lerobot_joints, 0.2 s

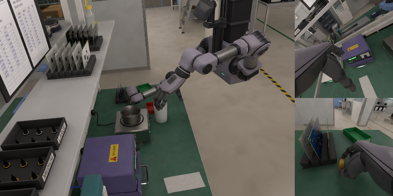R joints 52 -4 28 -43 -94 151, 637 -369 24, 34 -30 -89, -72 -70 -4, 16, tips 14 24 124, 22 66 125, 5 44 70, -11 40 62, -27 37 56. L joints -22 144 70 -24 48 165, 593 425 482, 0 0 -100, -100 0 0, 96, tips 15 12 123, 26 -105 124, 5 -106 125, -16 -106 122, -40 -102 103. Torso joints 565. Base. Camera 902 1286 1083, -20 -82 -53, -95 29 -9
{"right_j1.pos": 51.6, "right_j2.pos": -3.8, "right_j3.pos": 28.4, "right_j4.pos": -42.8, "right_j5.pos": -93.8, "right_j6.pos": 151.1, "right_grip.pos": 17, "right_thumb_x.pos": 14.0, "right_thumb_y.pos": 23.8, "right_thumb_z.pos": 124.2, "right_index_x.pos": 22.2, "right_index_y.pos": 66.4, "right_index_z.pos": 125.2, "right_middle_x.pos": 5.0, "right_middle_y.pos": 44.0, "right_middle_z.pos": 69.9, "right_ring_x.pos": -11.4, "right_ring_y.pos": 39.9, "right_ring_z.pos": 61.9, "right_little_x.pos": -27.1, "right_little_y.pos": 37.4, "right_little_z.pos": 56.3, "left_j1.pos": -22.3, "left_j2.pos": 144.4, "left_j3.pos": 70.5, "left_j4.pos": -23.6, "left_j5.pos": 47.8, "left_j6.pos": 164.7, "left_grip.pos": 100, "left_thumb_x.pos": 15.1, "left_thumb_y.pos": 12.0, "left_thumb_z.pos": 123.1, "left_index_x.pos": 25.9, "left_index_y.pos": -105.4, "left_index_z.pos": 124.4, "left_middle_x.pos": 5.0, "left_middle_y.pos": -106.2, "left_middle_z.pos": 125.3, "left_ring_x.pos": -16.1, "left_ring_y.pos": -106.3, "left_ring_z.pos": 121.7, "left_little_x.pos": -39.7, "left_little_y.pos": -102.0, "left_little_z.pos": 103.2, "t1.pos": 565.0, "forward.pos": 0.0, "left.pos": 0.0, "turn_left.pos": 0.0}

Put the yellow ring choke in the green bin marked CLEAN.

{"right_j1.pos": 49.9, "right_j2.pos": -4.2, "right_j3.pos": 33.7, "right_j4.pos": -43.6, "right_j5.pos": -96.4, "right_j6.pos": 149.2, "right_grip.pos": 2, "right_thumb_x.pos": 16.4, "right_thumb_y.pos": 36.4, "right_thumb_z.pos": 121.5, "right_index_x.pos": 21.2, "right_index_y.pos": 54.3, "right_index_z.pos": 122.5, "right_middle_x.pos": 5.0, "right_middle_y.pos": 44.0, "right_middle_z.pos": 66.9, "right_ring_x.pos": -11.4, "right_ring_y.pos": 39.9, "right_ring_z.pos": 58.9, "right_little_x.pos": -27.1, "right_little_y.pos": 37.5, "right_little_z.pos": 54.7, "left_j1.pos": -22.3, "left_j2.pos": 144.4, "left_j3.pos": 70.5, "left_j4.pos": -23.6, "left_j5.pos": 47.8, "left_j6.pos": 164.8, "left_grip.pos": 100, "left_thumb_x.pos": 15.0, "left_thumb_y.pos": 11.9, "left_thumb_z.pos": 123.1, "left_index_x.pos": 25.9, "left_index_y.pos": -105.4, "left_index_z.pos": 124.4, "left_middle_x.pos": 5.0, "left_middle_y.pos": -106.2, "left_middle_z.pos": 125.3, "left_ring_x.pos": -16.1, "left_ring_y.pos": -106.3, "left_ring_z.pos": 121.7, "left_little_x.pos": -39.7, "left_little_y.pos": -102.0, "left_little_z.pos": 103.2, "t1.pos": 565.0, "forward.pos": 0.0, "left.pos": 0.2, "turn_left.pos": 0.0}
